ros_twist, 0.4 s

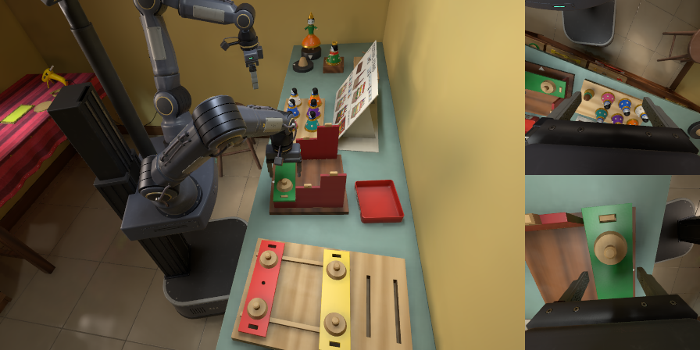R 432 -99 892, 0 0 -100, -98 19 0, 86. L 381 249 1081, 0 0 -100, 0 100 0, 110. Base. Camera 361 -833 1670, -1 69 -72, 99 -11 -12

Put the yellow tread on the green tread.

right_twist: {linear: {x: 0.019, y: -0.140, z: 0.146}, angular: {x: 0.00, y: 0.00, z: -0.06}}
right_gripper: {position: 0.086}
left_twist: {linear: {x: 0.000, y: 0.000, z: 0.000}, angular: {x: 0.00, y: 0.00, z: 0.00}}
left_gripper: {position: 0.110}
cmd_vel: {linear: {x: 0.000, y: 0.000}, angular: {z: 0.000}}
